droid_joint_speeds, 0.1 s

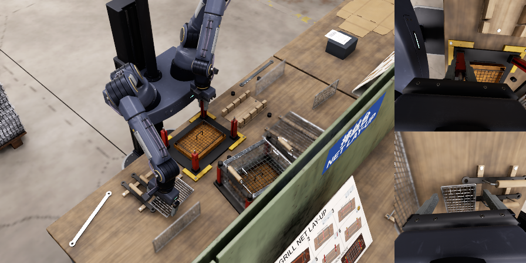R joints 22 46 0 74 -31 63 -102, 503 -436 49, -15 -10 -98, -98 -9 16, 110. L joints -34 34 7 126 -32 38 -21, 288 20 90, 0 0 -100, 100 1 0, 20. Torso joints 530. Base. Camera 1244 -926 1430, -48 46 -75, 71 70 -4

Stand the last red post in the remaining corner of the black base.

[0.02, 0.07, -0.01, -0.01, -0.01, -0.06, 0.01, 0.00, 0.00, 0.00, 0.00, 0.00, 0.00, 0.00, 0.00, 1.00, 0.000, 0.000, 0.000, 0.00]
